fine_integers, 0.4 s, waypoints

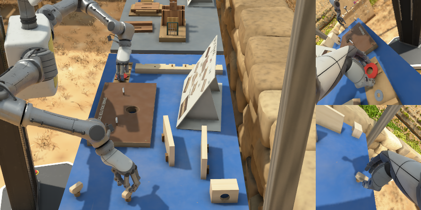R 341 -652 854, 0 0 -100, 75 -67 0, 33, tips 15 26 134, 26 75 136, 7 75 135, -11 44 71. L 444 227 798, -1 0 -100, 25 97 0, 49, tips 13 -17 134, 26 -82 135, 6 -83 135, -11 -44 63. Camera 227 -1806 1923, 16 82 -54, 98 -20 -1
34117,-65244,85421,-28666,-12818,40,3285,1457,2619,13403,2568,7512,13558,730,7537,13516,-1096,4390,7087,44432,22720,79778,-3998,-31106,2,4896,1313,-1738,13399,2555,-8248,13537,645,-8261,13496,-1064,-4421,6344

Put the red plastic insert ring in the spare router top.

34109,-65224,85425,-28664,-12818,41,3316,1445,2645,13399,2564,7506,13560,734,7600,13537,-1095,4398,7086,44431,21208,83876,-4907,-30974,-7,3402,1316,-2946,13235,2490,-7623,13513,648,-7831,13406,-1065,-4621,6064
